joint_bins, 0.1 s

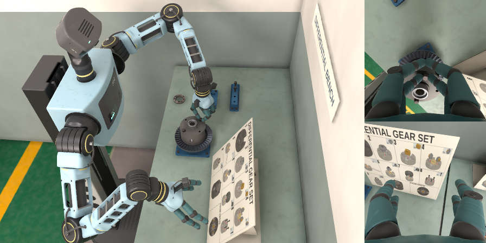R joints 1 44 25 133 -121 90 -86, 469 -340 260, 69 19 -70, 27 -96 0, 112, tips 18 -66 131, 19 65 131, -19 65 132, -19 -66 131. L joints 107 40 -116 110 -82 72 35, 436 139 138, -1 0 -100, 86 -51 -1, 0, tips 19 6 129, 19 -6 129, -19 -12 131, -19 13 131. Torso joints 726. Base. Camera 576 -836 1223, -16 64 -75, 99 14 -8

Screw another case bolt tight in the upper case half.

128 128 128 128 128 128 128 254 128 128 128 128 128 128 128 128 128 128 128 128 127 125 129 125 128 129 84 0 128 132 130 128 121 131 128 121 132 128 135 132 128 128 128 128
